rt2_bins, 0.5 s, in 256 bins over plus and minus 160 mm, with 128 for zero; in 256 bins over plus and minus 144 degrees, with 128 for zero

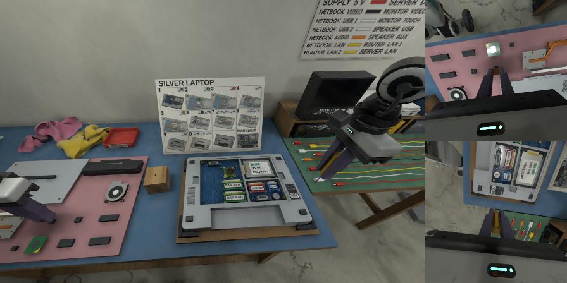R 400 -315 965, 0 0 -100, 100 6 0, 17. L 311 477 872, 0 0 -100, -5 100 0, 19. Base. Head 0 45. Camera 151 0 1332, 71 0 -71, 0 -100 0

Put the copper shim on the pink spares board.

0 128 128 128 128 128 128 255 128 129 120 128 128 128 226 128 128 128 128 128
